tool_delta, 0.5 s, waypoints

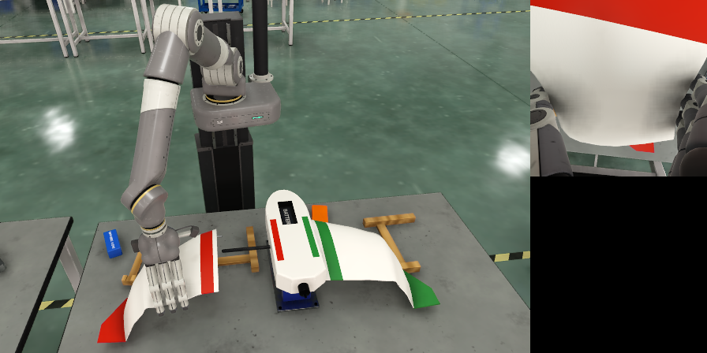R -270 855 717, 6 100 1, 24 0 -97, 152, tips 0 -103 170, 30 100 172, 0 99 173, -30 100 173. Base. Camera 981, -1 59 81, 100 2 0

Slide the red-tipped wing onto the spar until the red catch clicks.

R514502494500500500500t500518509i500491504m500489505r500490505 B500500500
